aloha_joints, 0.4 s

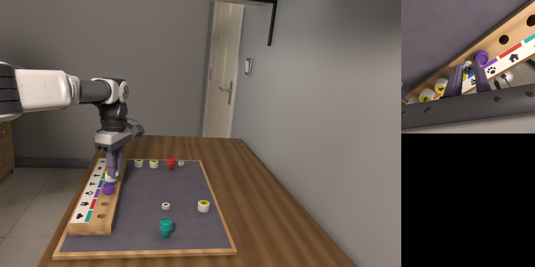R joints 73 106 -87 130 -76 82 -84, 607 -41 101, 2 0 -100, -64 -77 -2, 21. Torso joints 602. Base. Camera 478 -851 459, 41 87 -28, 91 -41 9
[1.273, 1.851, -1.513, 2.261, -1.332, 1.424, -1.464, 0.19, 0.602, 0.000, 0.000, 0.000]

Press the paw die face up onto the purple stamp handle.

[1.361, 1.848, -1.497, 2.309, -1.326, 1.432, -1.500, 0.00, 0.602, 0.000, 0.000, 0.000]
